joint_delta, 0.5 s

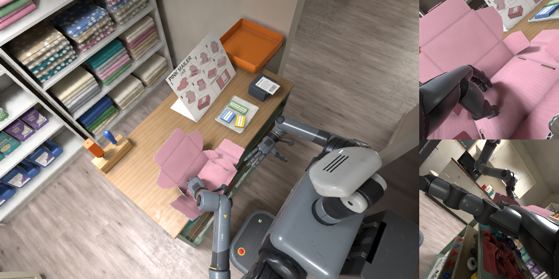R joints -22 41 1 100 112 -76 -105, 327 -260 792, 18 52 -84, 7 84 54, 96, tips 124 1 32, 33 143 96, 6 153 101, -22 144 96. L joints 7 32 -48 122 3 -68 49, 459 47 880, 0 -12 -99, -97 23 -3, 46, tips 17 -16 123, 26 -78 125, 6 -78 124, -15 -79 121. Torso joints 720. Base. Camera 181 250 1970, 32 -35 -88, -80 -59 -6

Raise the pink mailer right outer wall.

R511466475462484527442500t500499499i500499500m500500500r500501499 L496499497486501514501499t500499501i500500500m500499502r500500500 B500500500
